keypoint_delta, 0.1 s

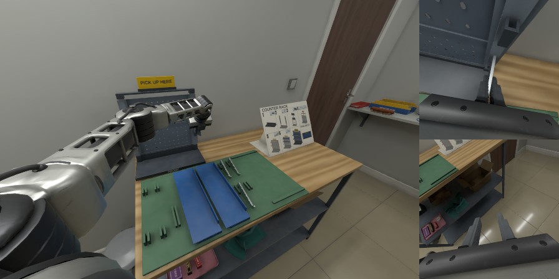R 524 392 -27, 13 67 73, 99 0 -17, 35. L -67 339 682, -20 84 51, 93 0 37, 6. Base. Head 35 30. Camera 517, 0 50 87, 100 0 0

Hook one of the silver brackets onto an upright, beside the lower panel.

L500505500495500498505500502 B500500500 E499500
